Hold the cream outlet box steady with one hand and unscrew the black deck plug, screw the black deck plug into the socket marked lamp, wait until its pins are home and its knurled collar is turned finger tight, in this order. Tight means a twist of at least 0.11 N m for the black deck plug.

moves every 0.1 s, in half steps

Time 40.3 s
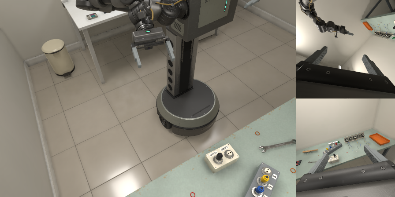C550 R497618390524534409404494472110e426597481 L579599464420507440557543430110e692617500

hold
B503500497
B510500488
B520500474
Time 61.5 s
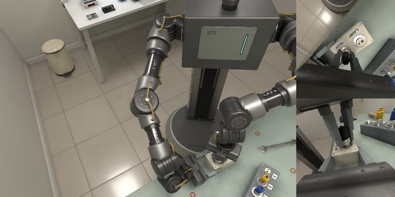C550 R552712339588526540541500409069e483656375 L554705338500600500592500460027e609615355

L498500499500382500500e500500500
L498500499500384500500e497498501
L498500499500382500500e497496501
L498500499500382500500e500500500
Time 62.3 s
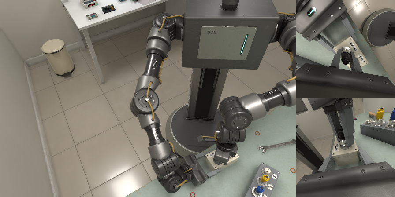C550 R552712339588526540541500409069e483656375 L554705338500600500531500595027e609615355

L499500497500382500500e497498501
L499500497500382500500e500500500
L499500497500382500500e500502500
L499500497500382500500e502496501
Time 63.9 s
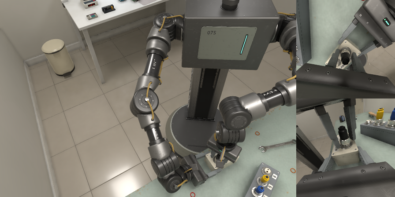C550 R552712339588526540541500409069e483656375 L554705338500600500427500568038e609614355

L500500500500612500500e489470509
L500500500500618500500
L500500500500618500500
L501500498500616500500e486470512
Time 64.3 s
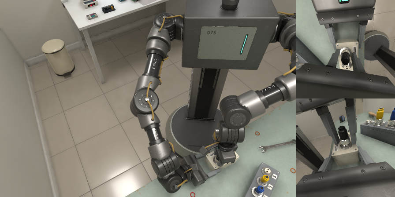C550 R552712339588526540541500409069e483656375 L554705338500600500499500600038e607609357

L501500498500616500500
L500500500500618500500e493480508
L501500498500618500500e499496502
L501500498500616500500e500500500
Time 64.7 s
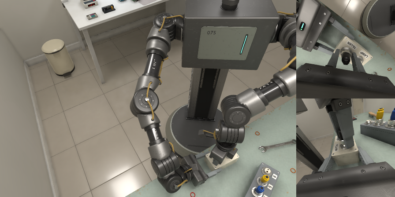C550 R552712339588526540541500409069e483656375 L554705338500600500573500568038e605605359

L501500498500616500500e500500500
L500500500500618500500e500498500
L500502500500620500500e496500501
L500500500500616500500e498502499
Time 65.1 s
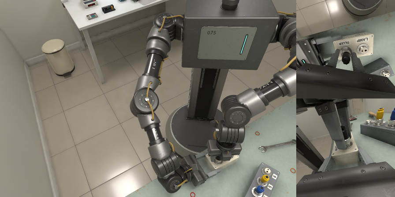C550 R552712339588526540541500409069e483656375 L554705338500600500600500491038e605604359

L501500498500616500500e501504498
L501500498500616500500
L500502500500618500500e499496502
L500500500500618500500e503504499
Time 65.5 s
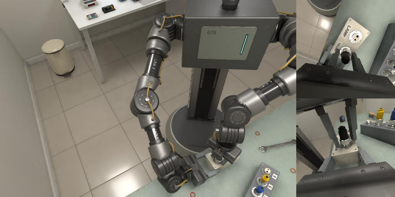C550 R552712339588526540541500409069e483656375 L554705338500600500560500420038e605604359

L500500500500616500500e503506497
L501500498500616500500e500500500
L500500500500616500500e500500500
L500500500500612500500
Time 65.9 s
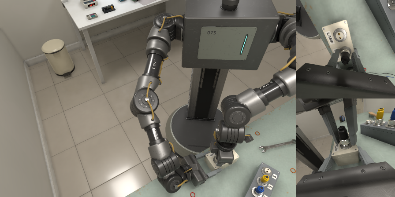C550 R552712339588526540541500409069e483656375 L554705338500600500482500402038e605604359

L501500498500572500500e500498500
hold
hold
hold
hold
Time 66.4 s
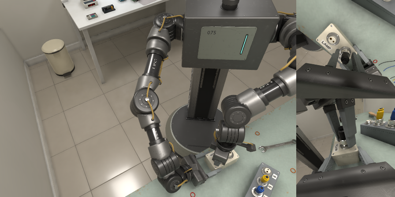C550 R552712339588526540541500409069e483656375 L554705338500600500452500412038e605604359

L500500500500500500479
hold
hold
hold
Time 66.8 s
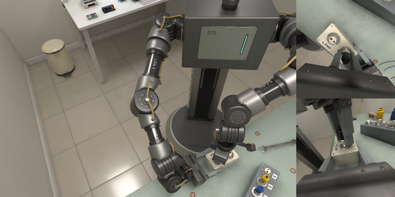C550 R552712339588526540541500409069e483656375 L554705338500600500452500412027e605604359

hold
hold
L499500497500476500500
L499500497500432500500
L499500497500396500500
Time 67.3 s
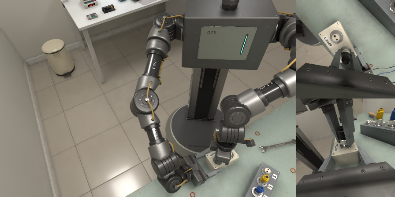C550 R552712339588526540541500409069e483656375 L554705338500600500480500402027e606605358

L499500497500382500500
L499500497500382500500
L499500497499382502500
L499500497499380502500
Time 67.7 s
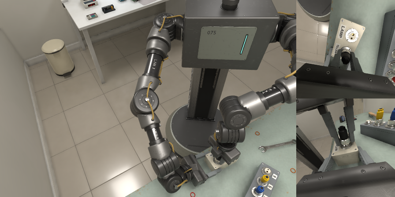C550 R552712339588526540541500409069e483656375 L554705338500600500560500420027e608612356

L499500497500380500500e508520494
L498500499500384500500e501510498
L498500499500382500500e502496501
L498500499500380500500
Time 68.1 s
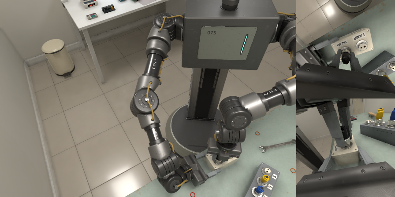C550 R552712339588526540541500409069e483656375 L554705338500600500600500490027e609614355

L498500499500382500500e500500500
L498500499500382500500e500500500
L498500499500382500500e502496501
L498500499500382500500e502496501
